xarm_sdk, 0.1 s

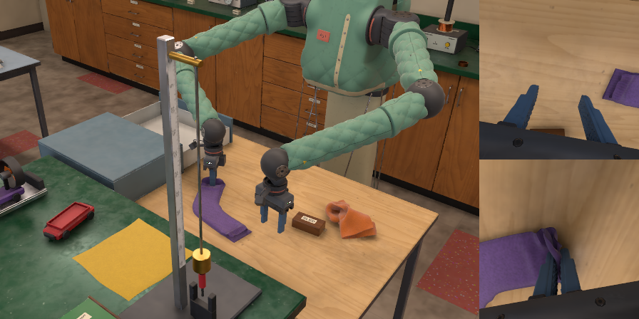R 790 -84 15, 6 4 -100, -88 -47 -7, 6. L 970 323 131, 0 0 -100, -9 -100 0, 56. Base. Camera 1967 1015 1065, -66 -55 -51, -64 76 2
right.set_servo_cartesian([790.2, -83.8, 15.1, -175.8, 0.1, -61.7])
right.set_gripper_position(49)
left.set_servo_cartesian([970.1, 323.1, 130.9, 179.7, 0.2, -5.4])
left.set_gripper_position(435)
base.move(0.0, 0.0, 0.0)

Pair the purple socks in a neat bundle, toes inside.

right.set_servo_cartesian([791.7, -82.8, 11.8, -175.8, 0.1, -61.7])
right.set_gripper_position(59)
left.set_servo_cartesian([970.1, 323.0, 131.0, 179.7, 0.3, -5.4])
